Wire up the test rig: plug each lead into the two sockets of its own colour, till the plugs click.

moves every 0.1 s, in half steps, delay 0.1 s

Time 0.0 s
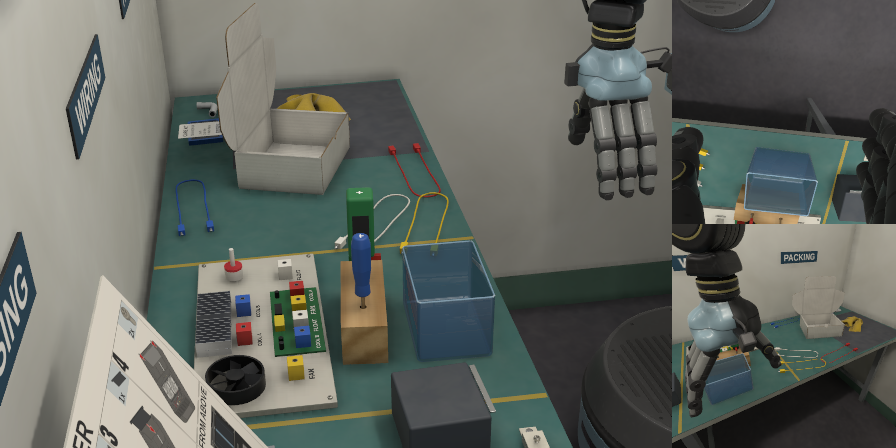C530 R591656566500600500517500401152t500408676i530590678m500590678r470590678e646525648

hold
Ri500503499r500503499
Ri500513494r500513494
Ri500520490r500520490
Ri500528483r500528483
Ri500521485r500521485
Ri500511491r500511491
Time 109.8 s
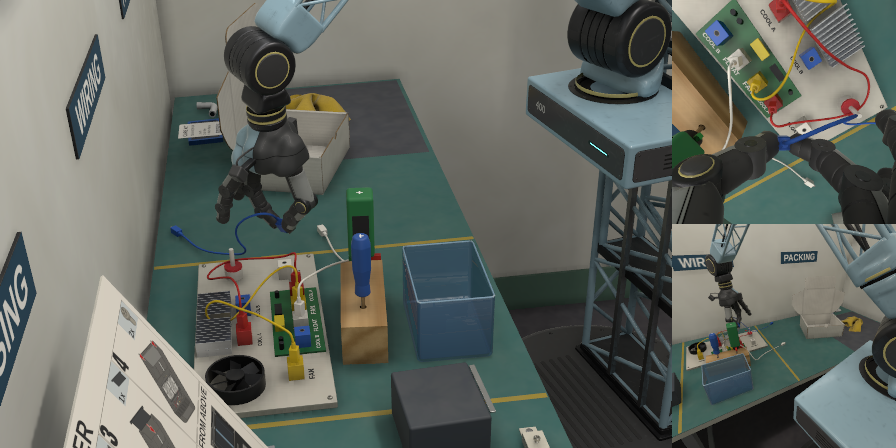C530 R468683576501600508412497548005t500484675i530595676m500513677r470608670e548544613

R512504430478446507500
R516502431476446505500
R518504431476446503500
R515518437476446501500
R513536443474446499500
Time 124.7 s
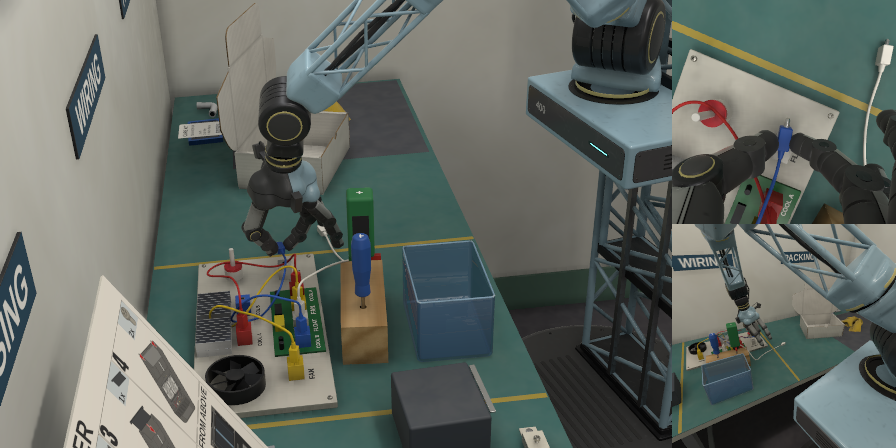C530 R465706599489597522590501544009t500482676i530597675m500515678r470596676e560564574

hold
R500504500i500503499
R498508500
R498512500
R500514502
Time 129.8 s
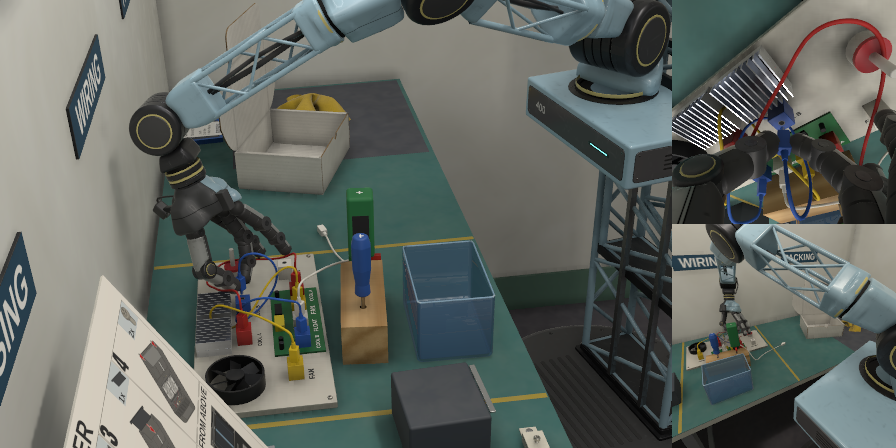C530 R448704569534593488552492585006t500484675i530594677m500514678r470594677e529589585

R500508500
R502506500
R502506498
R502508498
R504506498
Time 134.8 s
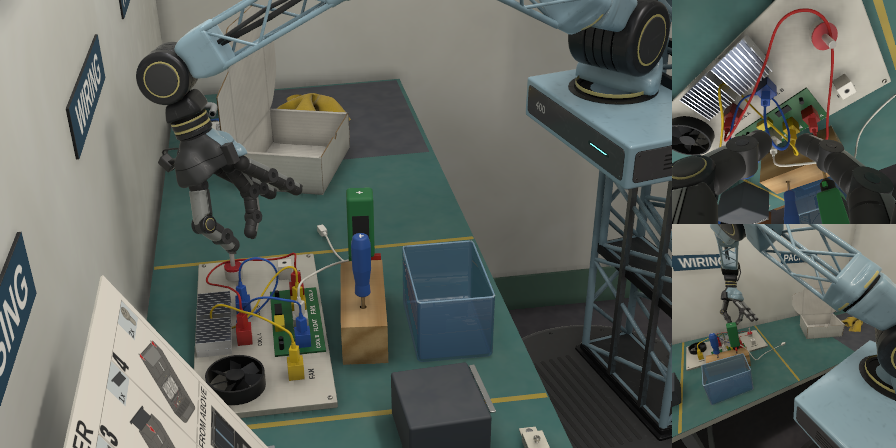C530 R453684578528595486559494581023t500476676i530623658m500522678r470625657e540570587

R540518588507518510500
R542522588507518510500
R544524586507516510500
R544526586507516510500
R542524586509518510500
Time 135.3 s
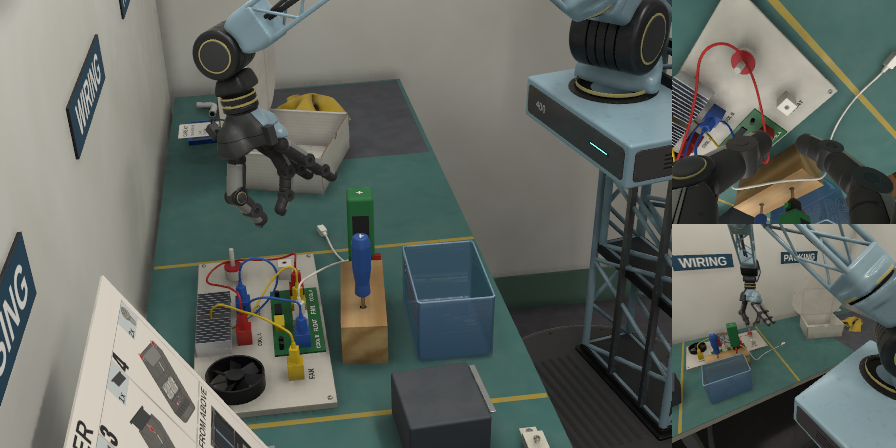C530 R463689599517598488571497571023t500476676i530623658m500522678r470625657e547560589

R542526586510518508500e520482503
R542528584510516508500e516488501
R542530582510516508500
R542532580510518508500
R540534576510518508500
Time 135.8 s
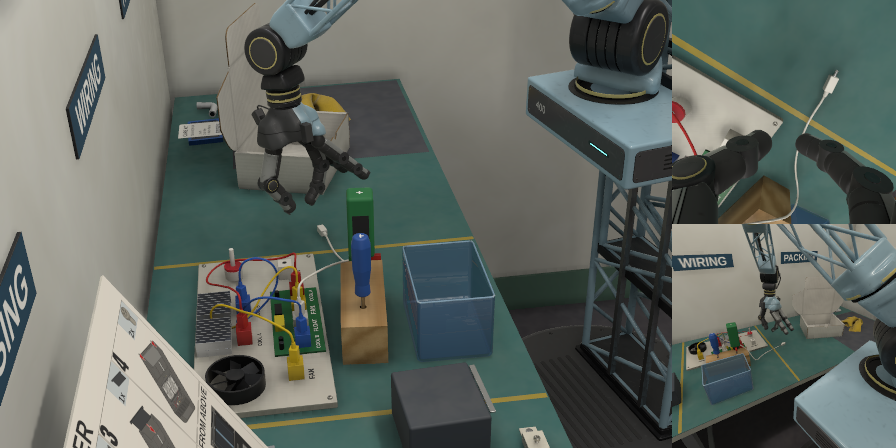C530 R474697622507600493581499558023t500476676i530623658m500522678r470625657e552554592

R531538564510514506500
R524536547508512504500
R515530527506508502500
R507522512504504502500
hold
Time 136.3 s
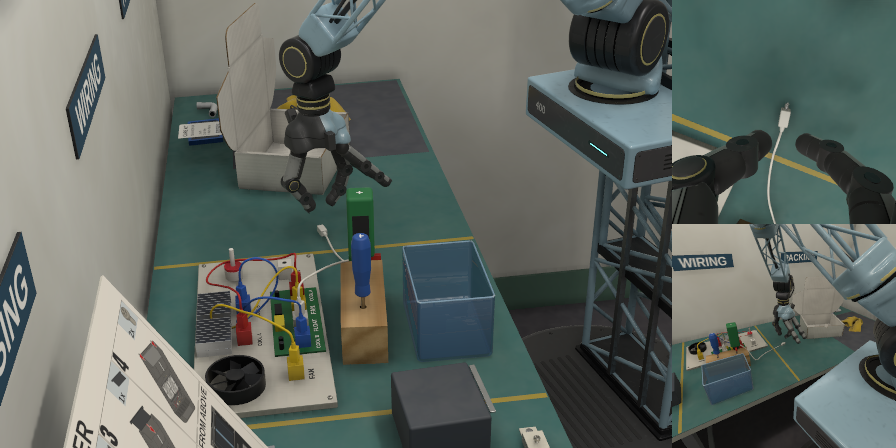C530 R482706637501600499588500547023t500476676i530623658m500522678r470625657e550555594

R500504500
R500500500
hold
R500500500
R500508498500502500500
R500520498500504500500
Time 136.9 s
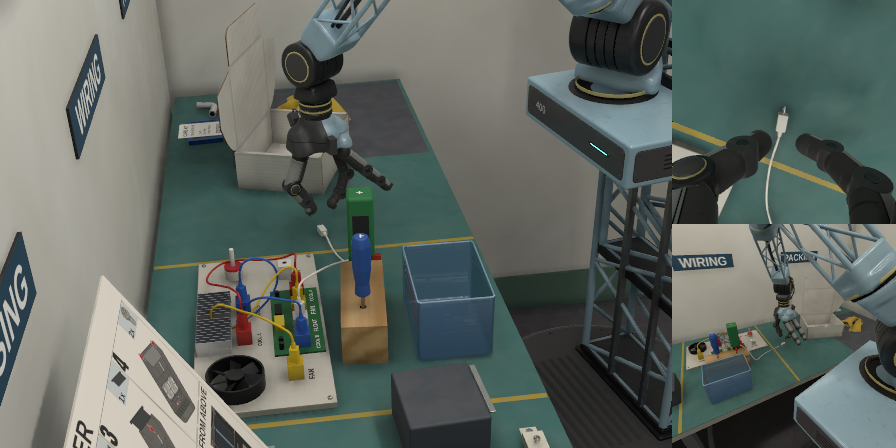C530 R482708637500600500588500547023t500476676i530623658m500522678r470625657e549556593

R500532498500504500500
R500536498500504500500
R500536496
R500534498500502500500
R500526500
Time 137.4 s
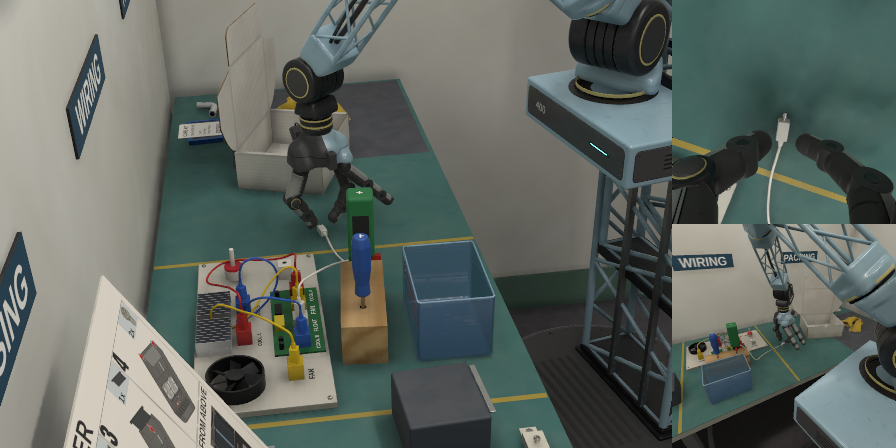C530 R482715637500600500590500544023t500476676i530623658m500522678r470625657e545560592

R498516500
R500506500
hold
hold
Rt500502500m500498500
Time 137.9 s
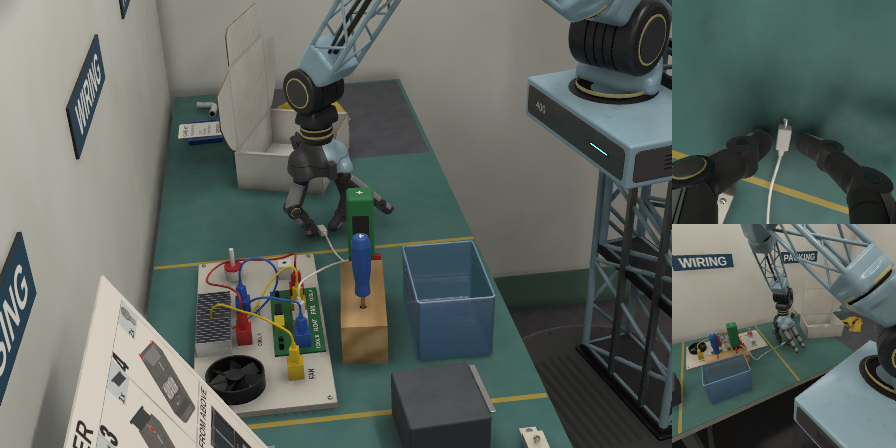C530 R482719636500600500590500544022t500476676i530623658m500522678r470625657e542562592

Rt500505500m500495500
Rm500494500
R500504500t500505500m500494500
Rt500505500m500494500
Rt500505500m500494500
Rt500502500m500499500
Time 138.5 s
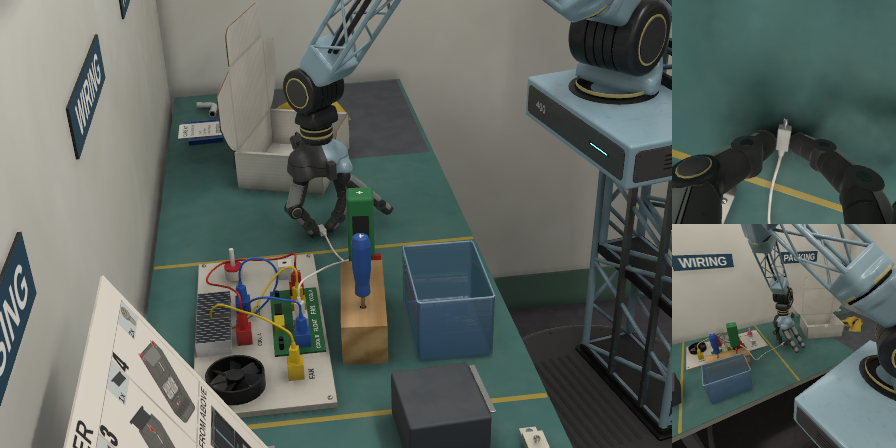C530 R482719636500600500590500544011t500480676i530623658m500515679r470625657e542562593

R502504500t500504498i500500499m500494497r500499501
Rt500507497i500497503m500489495r500496504
Rt500510496i500493506m500484493r500491507
Ri500492506m500486494r500491507
Ri500491507m500486494r500492506
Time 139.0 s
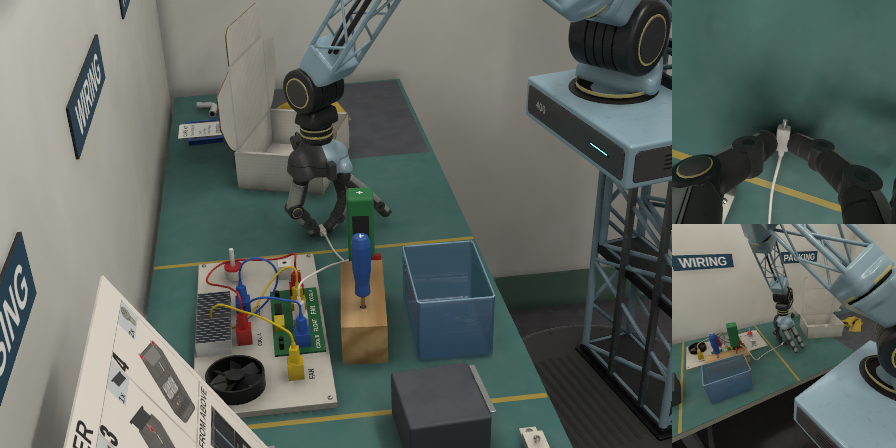C530 R482719636500600500590500544008t500481676i530617664m500513678r470617663e542562593

R502504500i500493505r500492506
Ri500493504r500492505
R502506500i500496502r500492505
Ri500495503r500492505
Ri500493504r500492505
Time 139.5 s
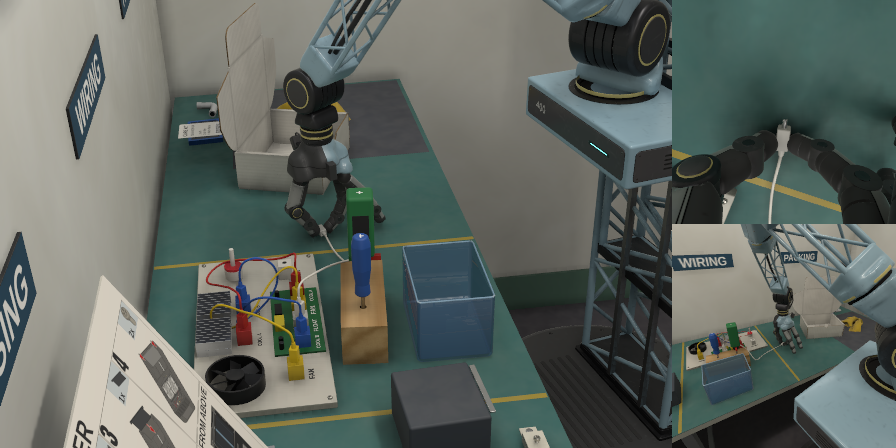C530 R482719636500600499590501544008t500482675i530607670m500513678r470605671e542562593

hold
R504506502
Ri500496502r500498501
hold
R502504500
R500496498502500500500i500498501r500499500
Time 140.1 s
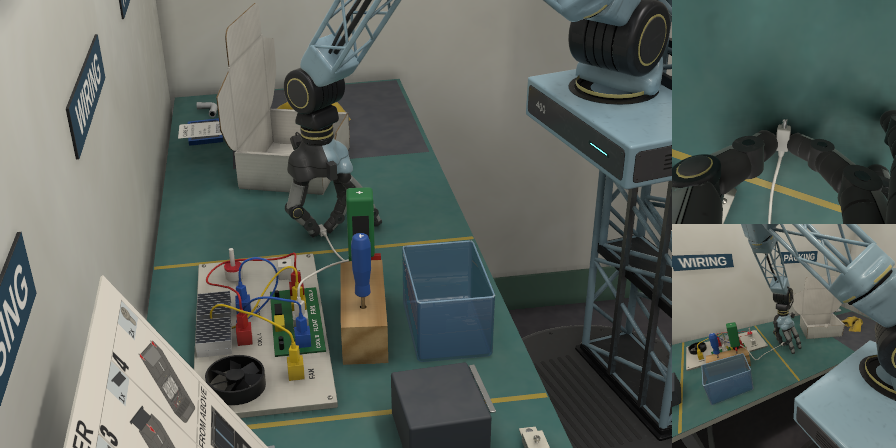C530 R482719636499600499590501544008t500482675i530599675m500513678r470599675e542562593

R496482492504500500500
R485462475508500502500r500498500e538498460
R472452457510500505500i500499500r500497501e551502445
R463454442512500505500
R455460436512500505500i500498500r500498501
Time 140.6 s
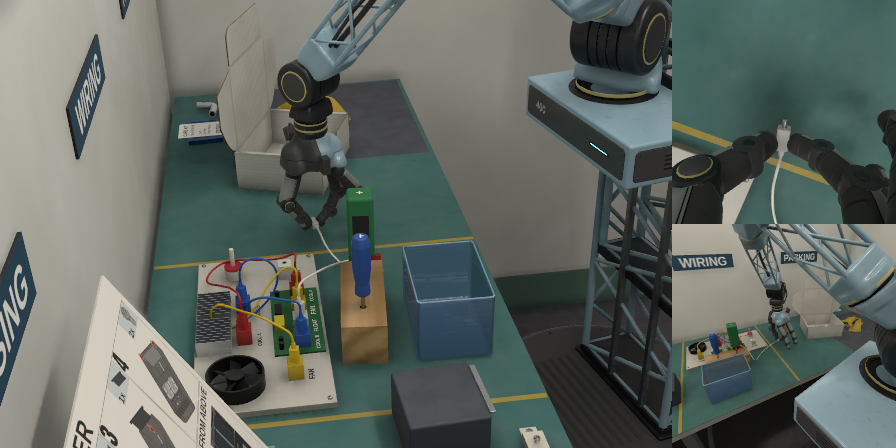C530 R478711630497600505590500544008t500482676i530597676m500513678r470596676e549561586

R454466428512500507500
R458472424512500507500
R466482420512500507500
R476492419512500507500
R486502427510500506500
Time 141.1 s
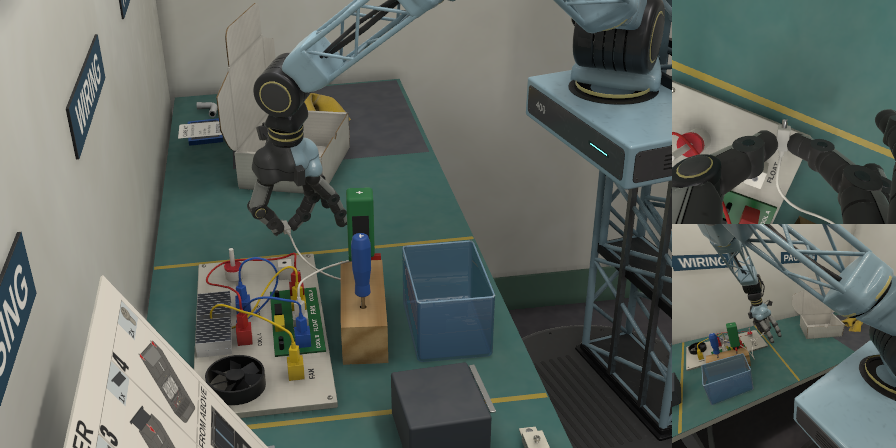C530 R466704610492598516590500544008t500482676i530595676m500513678r470595676e560569570

R493508442508500504500
R498512464
R499512482502500502500
R498508494
hold
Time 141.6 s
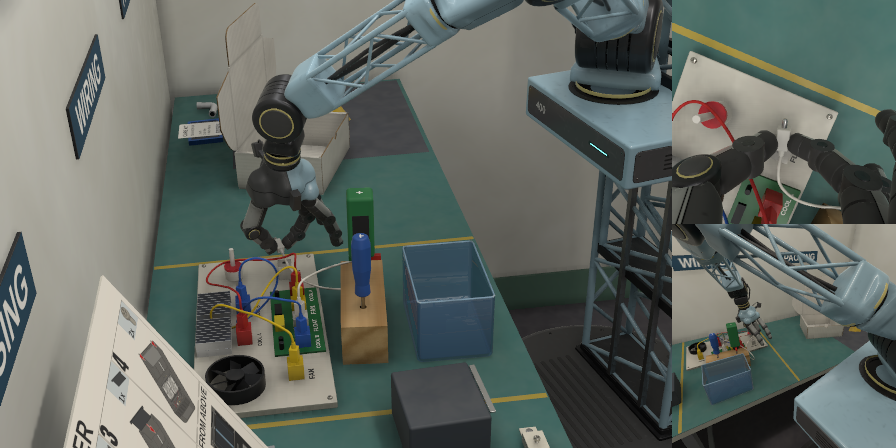C530 R465706599490597521590500543008t500482676i530595676m500513678r470595676e567577560

hold
hold
R502504500
R502508500
R502512500
R500514500
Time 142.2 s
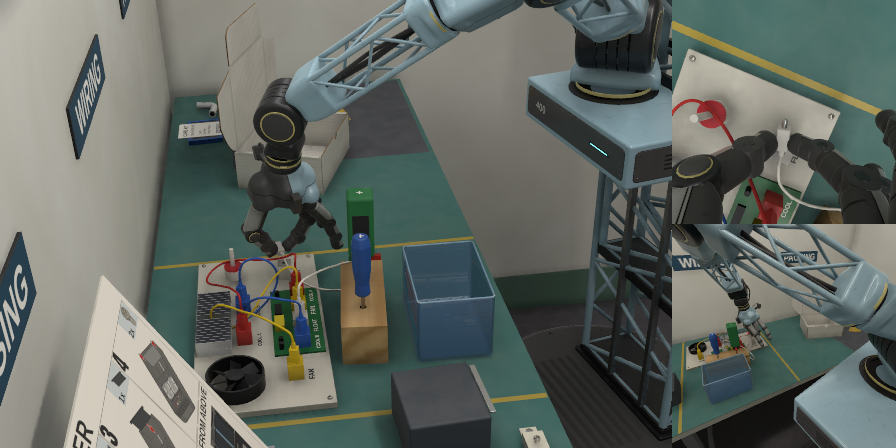C530 R465707599489597521590500543008t500482676i530595676m500513678r470595676e566577560

R500514502
R498512504502500500500
R498512506506500502500
R498514504512500507500
R498512502516500509500
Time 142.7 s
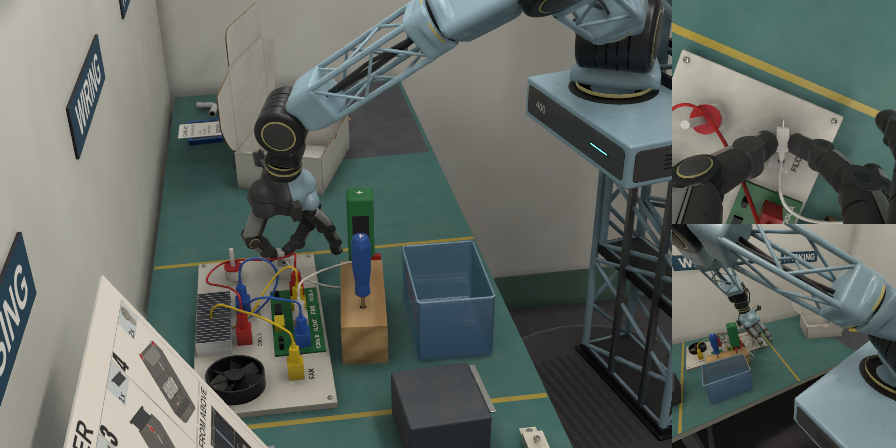C530 R464711600488596525590500543008t500482675i530595676m500513678r470595676e567582557

R500512502518500509500
R500514500518500509500
R502516498514500507500
R502510498508500504500
R500504500504500502500
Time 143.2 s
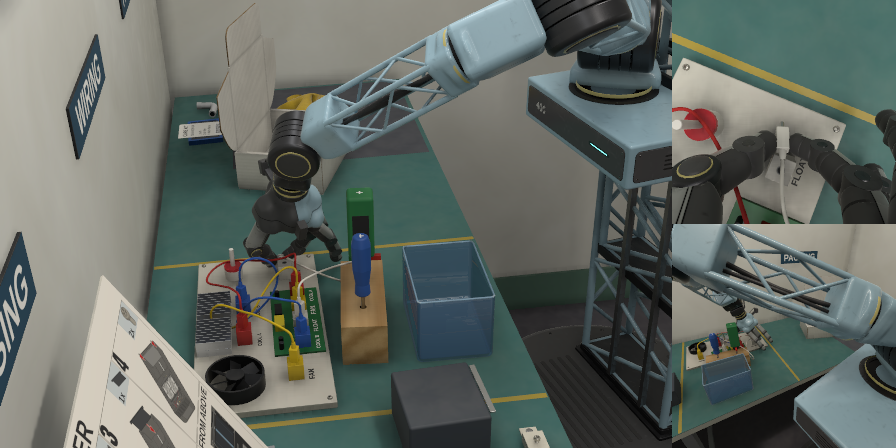C530 R464714600482591537590500543008t500482675i530595676m500513678r470595676e573592549

hold
hold
hold
R498490504t500513495i500502499m500480491r500502499
R496480508t500524488i500506498m500464478r500506497
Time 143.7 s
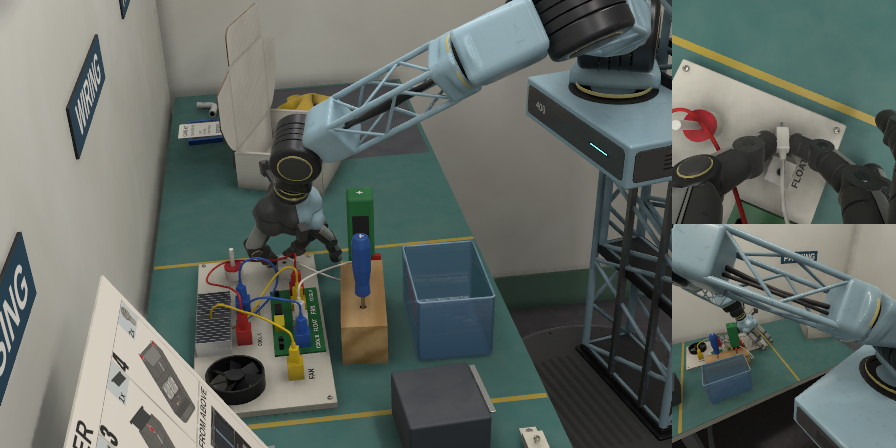C530 R464714600482591538590500543008t500482675i530595676m500513678r470595676e573593548

R495480510494498496500t500536479i500505498m500448462r500505498
R498486506488496491500t500537478i500501500m500447460r500501500
R498486504477496487500i500497501r500497501e455438552
R498482504469494480500i500496502e436422577
R498478504463492474500r500497501e423416596
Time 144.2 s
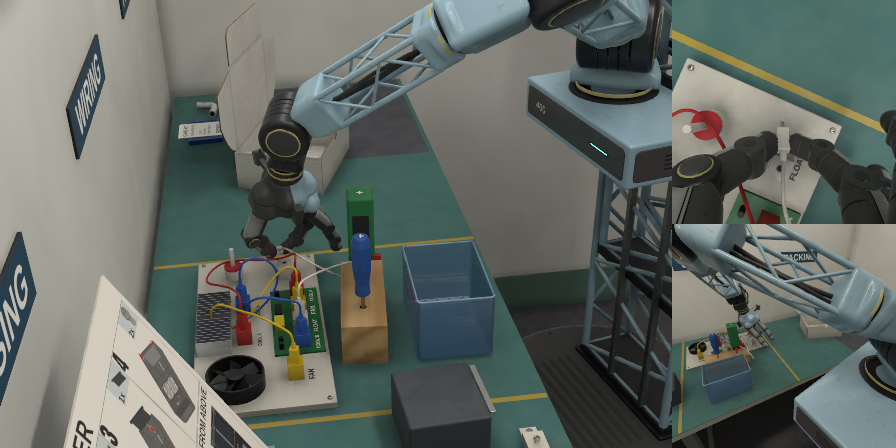C530 R464710601487596526589499546005t500484675i530598675m500512677r470597675e568584555

R498478502459492472500e419428604
R500480496457492472500
R502484492459492470500
R502488492459494470500
R503492490461494470500
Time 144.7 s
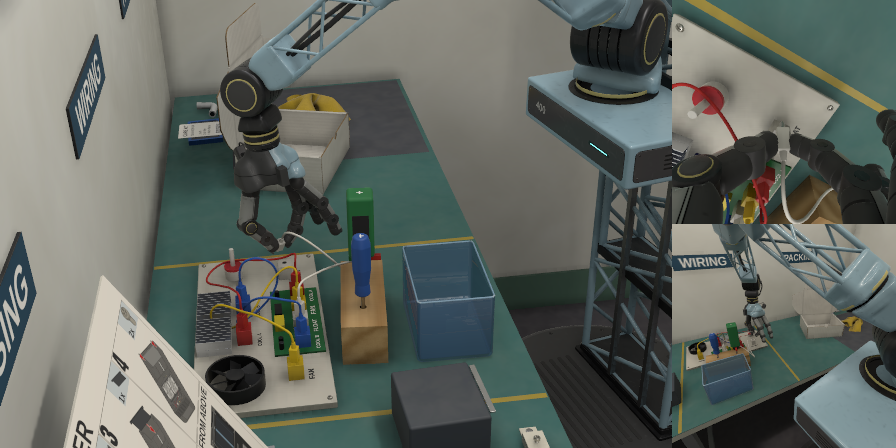C530 R465705600511599491584495554005t500484675i530596676m500512677r470595676e549568580

R501492490465494474500
R502496492471496479500
R502498494481498485500
R500500496489498489500
hold
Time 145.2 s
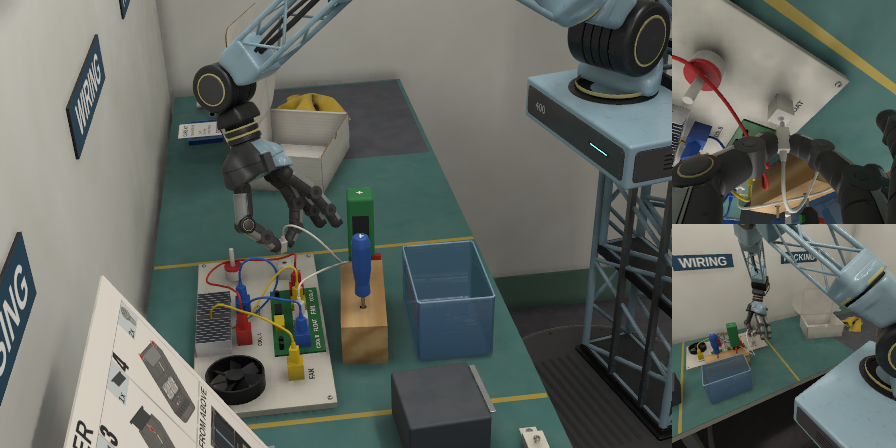C530 R465703597529590469581494558005t500484674i530596676m500512677r470595676e534569595

R502502500496500498500
R502500502
hold
hold
R498502500496500496500
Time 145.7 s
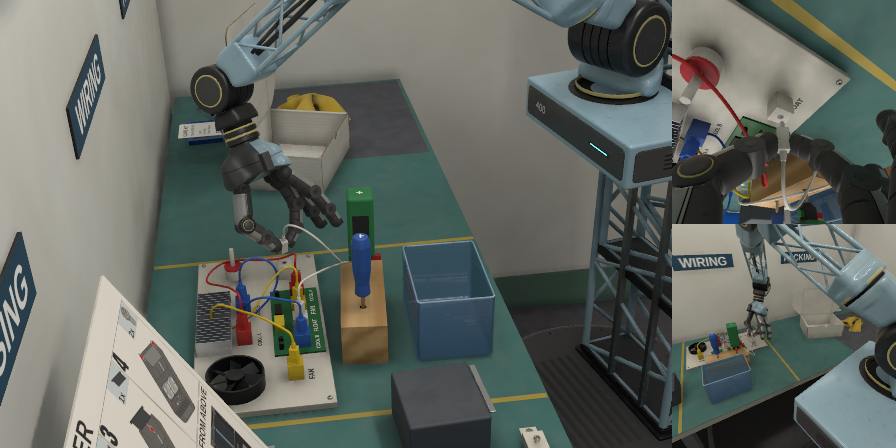C530 R466703597531589467581494558005t500484674i530596676m500512677r470595676e532570597

R496502502490500494500
R496506506485500489500
R498504504483502489500
R496506502486502491500
R498506502492500494500
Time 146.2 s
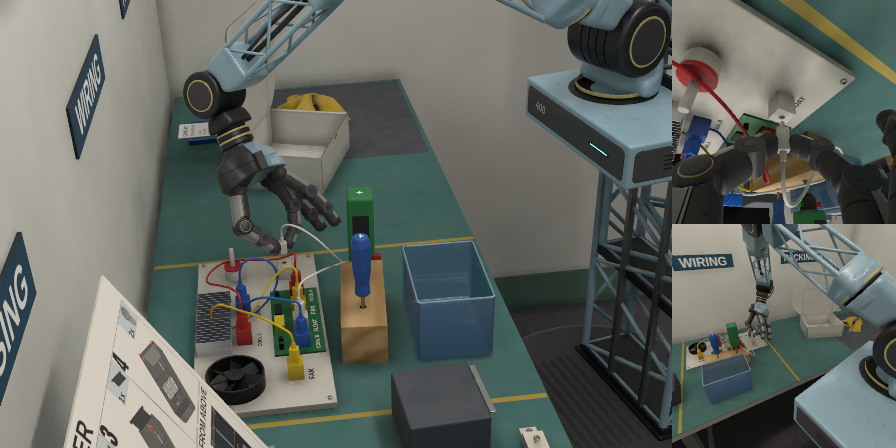C530 R465704597537583457581494558005t500484674i530596676m500512677r470595676e526574602

R500506502
R500504500e498506494
R502506500
R500510498
R500510498
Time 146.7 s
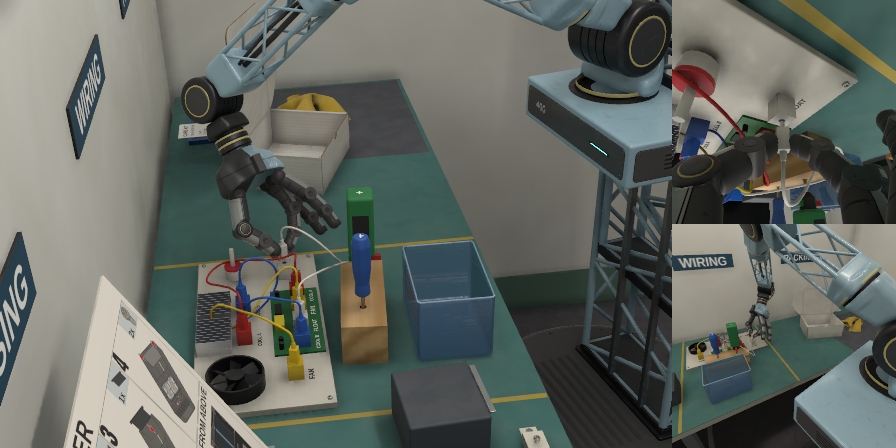C530 R465706597539581456581494559005t500484674i530596676m500512677r470595676e524577603

R502506498
R504506496
R504506496
R502508496
R500508500
